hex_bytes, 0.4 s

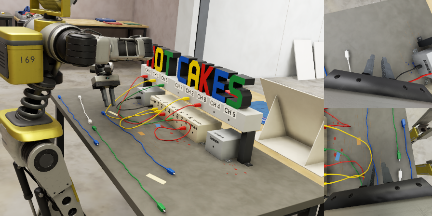R -184 463 1432, 28 86 -42, -83 0 -56, 21. L -265 451 1757, 4 87 50, 100 0 -7, 21. Base. Camera 557, 3 31 95, 100 -8 0

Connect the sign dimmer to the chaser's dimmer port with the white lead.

6C694F8AC6477EFAEDCF77966CB8CC93F80D5D9CF8800800800
